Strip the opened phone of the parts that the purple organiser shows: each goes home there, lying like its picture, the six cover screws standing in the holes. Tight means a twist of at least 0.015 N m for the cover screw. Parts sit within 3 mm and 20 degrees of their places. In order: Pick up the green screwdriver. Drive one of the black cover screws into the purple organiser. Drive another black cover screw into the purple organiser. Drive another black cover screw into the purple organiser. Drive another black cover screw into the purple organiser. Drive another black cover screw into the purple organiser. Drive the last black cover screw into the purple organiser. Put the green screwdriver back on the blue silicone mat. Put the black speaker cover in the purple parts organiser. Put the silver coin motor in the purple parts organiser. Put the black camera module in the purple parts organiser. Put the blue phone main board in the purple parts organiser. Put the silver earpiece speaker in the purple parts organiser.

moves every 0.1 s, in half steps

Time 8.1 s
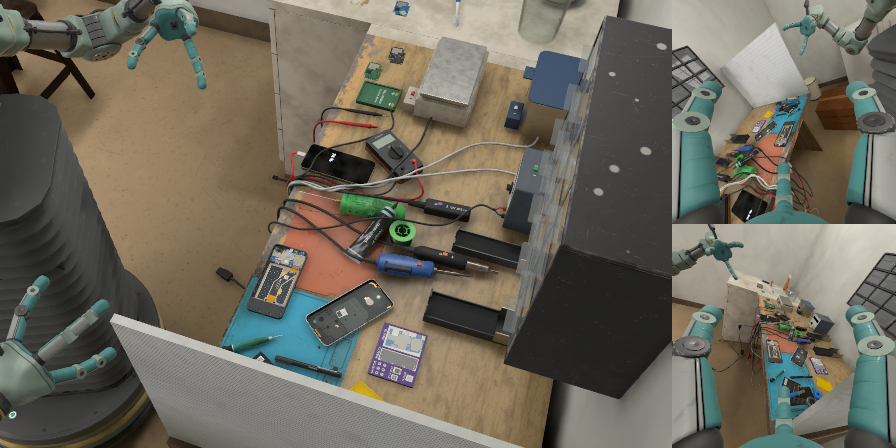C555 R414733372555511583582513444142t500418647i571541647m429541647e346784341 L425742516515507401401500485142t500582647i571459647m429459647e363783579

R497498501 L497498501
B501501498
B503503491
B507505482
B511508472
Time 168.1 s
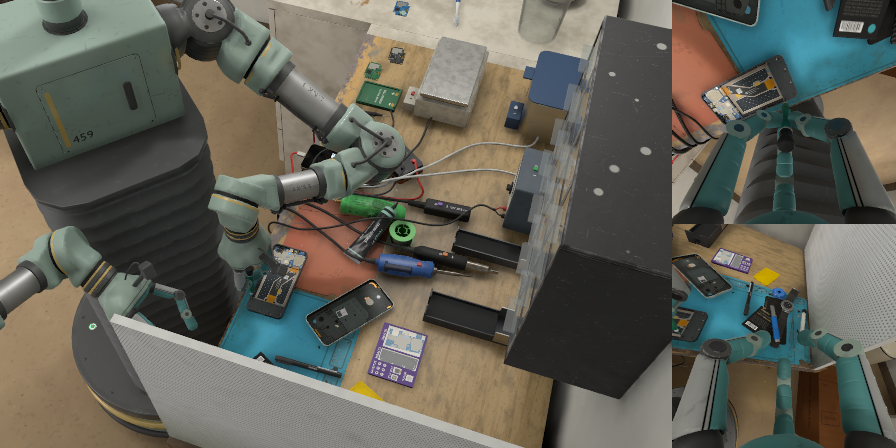C555 R438782389578550463450515415036t500474646i523513647m478512646e354729357 L464794427500600500480500402006t500514646i509495646m492497646e520748465

L493504503502352501500
L494504501502352501500e507476490
L496504499500352500500
L496504499500352500500
L496504499500352500500e505480489
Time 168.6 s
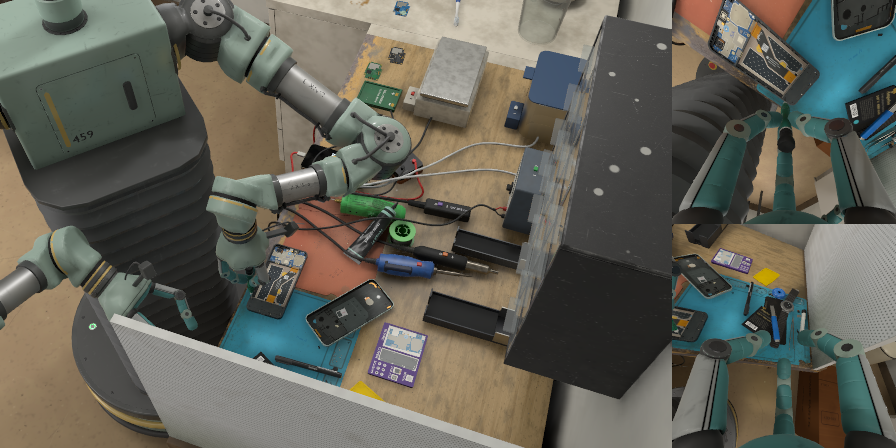C555 R438782389578550463450515415036t500474646i523513647m478512646e354729357 L463794427500600500576500435006t500514646i509495646m492497646e522741462

L497504498500352500500
L498504496500352500500
L498504496500352500500e504480491
L499504497499354502500
L501504498500354500500e504488498
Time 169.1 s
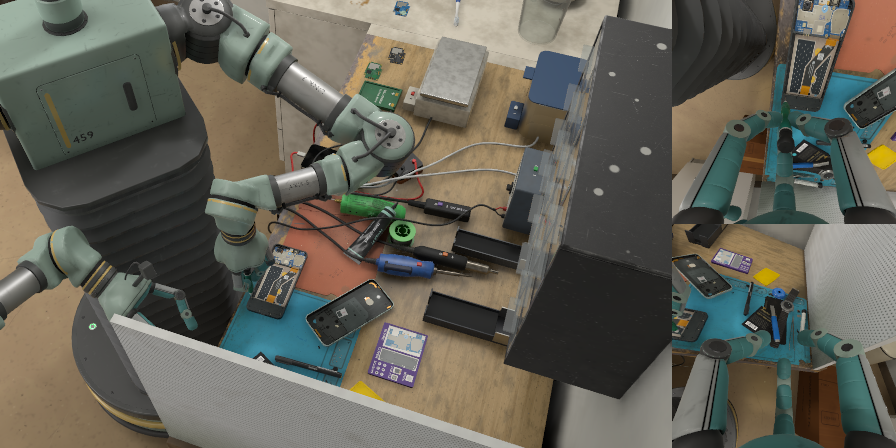C555 R438782389578550463450515415036t500474646i523513647m478512646e354729357 L463794426500600500594500535006t500514646i509495646m492497646e523735460

L503504499500352500500
L503504499500352500500
L504504501500352500500e506482499
L504504501500352500500
L505504503500352500500
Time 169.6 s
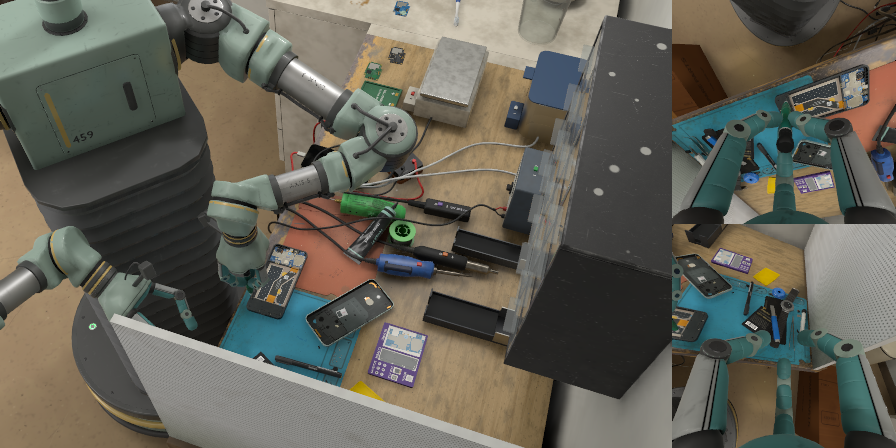C555 R438782389578550463450515415036t500474646i523513647m478512646e354729357 L463794425500600500504500600006t500514646i509495647m492497646e524731459

L505504503500352500500e505490503
L504504505500352500500
L504504505500358500500
L502498504498396499500
L499494504500442500500
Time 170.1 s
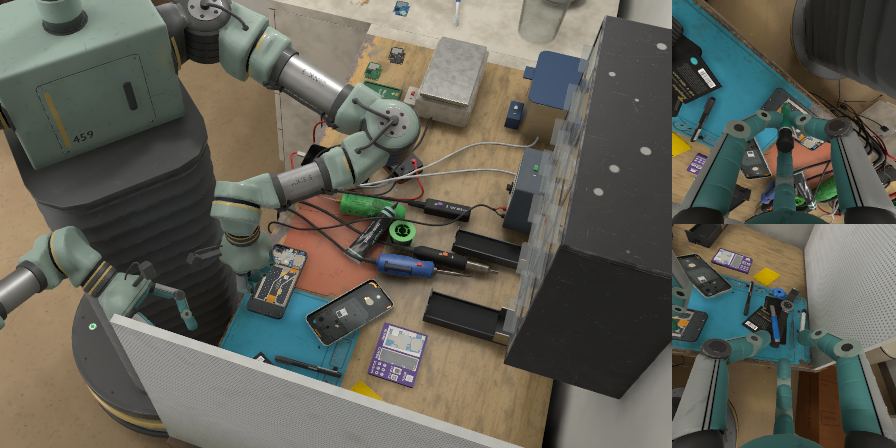C555 R438782389578550463450515415036t500474646i523513647m478512646e354729357 L464794425500600500421500562006t500514646i509495647m492497646e525726458

L499492504
L498492503500494500500t501468478i471525471m523519480
L499494502t501473483i478523479m516516487
Lt501474484i479522480m515515488
Lt501473484
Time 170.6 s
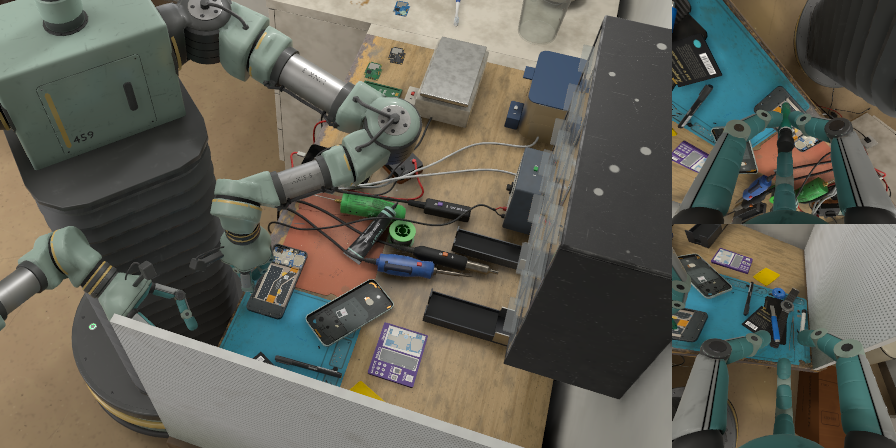C555 R438782389578550463450515415036t500474646i523513647m478512646e354729357 L464793425500600500412500548007t500514646i510495647m492497646e525725458

L499498502500506500500t501472482
L497496501500544500500t501471481
L496494499500590500500e499518504
L496494499500626500500
L496496499500640500500t501469479i475524476m520517484
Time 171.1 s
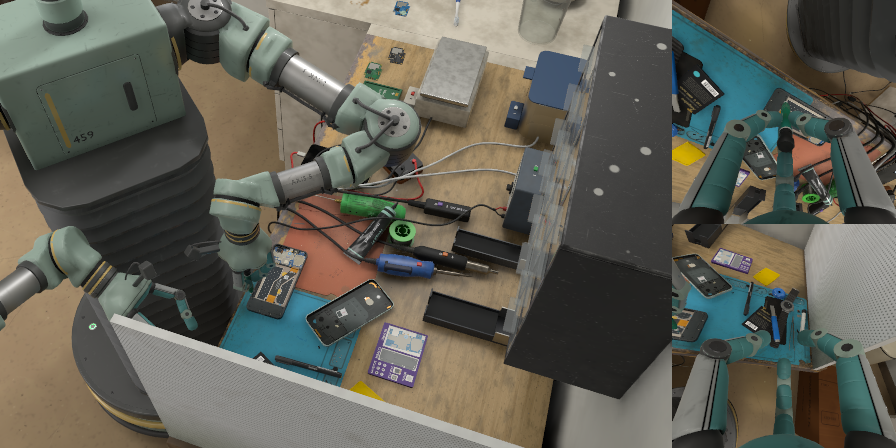C555 R438782389578550463450515415036t500474646i523513647m478512646e354729357 L464793425500600500431500572007t500514646i510495647m492497646e525727458

L494496501500644500500t501467476i472525472m523518480
L493498500500646500500t501465475i469526468m526520476e496524502
L493498503500646500500t501466476
L493498503500646500500t501466476e494532506
L495496504500646500500t501466475
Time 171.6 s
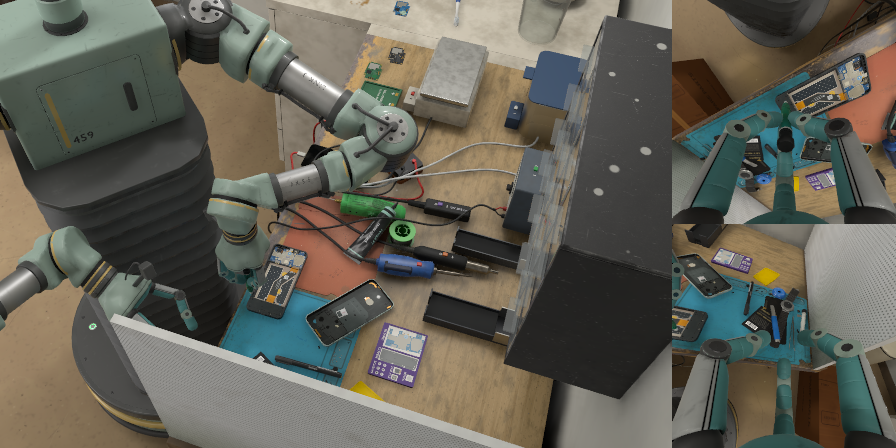C555 R438782389578550463450515415036t500474646i523513647m478512646e354729357 L463792425500600500538500592006t500514646i509495647m492497646e524732459

L494498506500646500500
L497498505500646500500e495530508
L496498507500646500500
L498496506500646500500
L500498507498646499500e494530513
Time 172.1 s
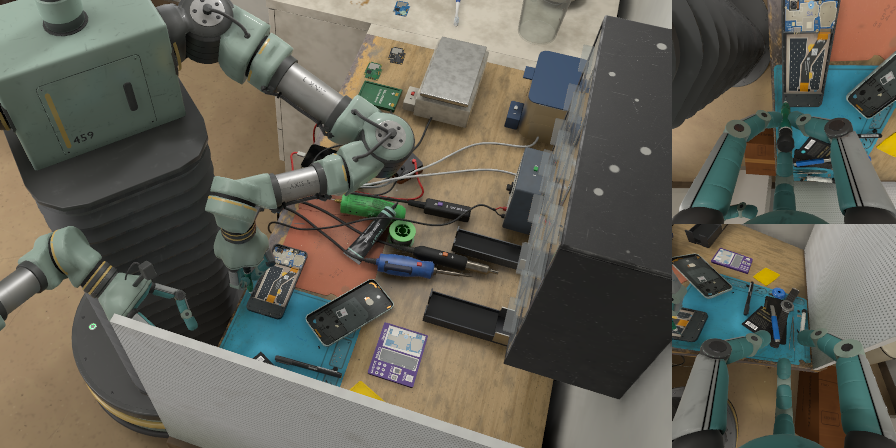C555 R438782389578550463450515415036t500474646i523513647m478512646e354729357 L462792426500600500599500511006t500514646i509495647m492497646e523737460

L500498507500646500500
L500498507500646500500e492538516
L502498504500646500500
L502498504500646500500
L505498503500646500500e490534515
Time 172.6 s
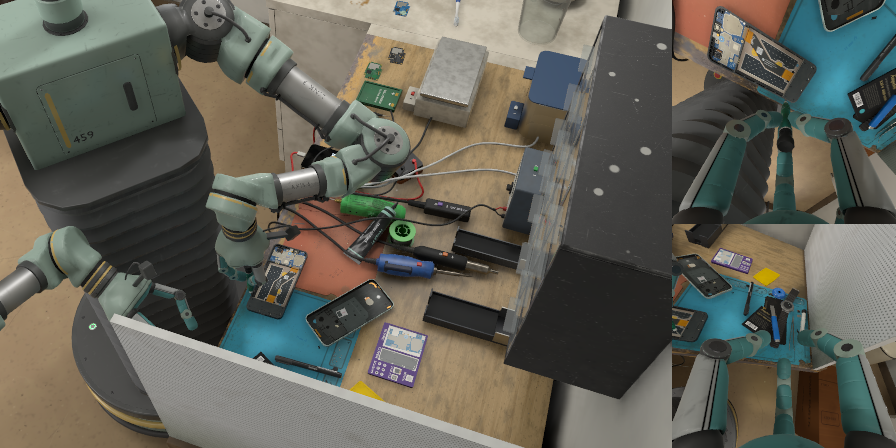C555 R438782389578550463450515415036t500474646i523513647m478512646e354729357 L463792427500600500557500418006t500514646i509495647m492497646e521744463

L503498502500646500500
L503498502500646500500
L504498501498646499500e484538514
L503498499498646499500
L503498499500646500500e478544512
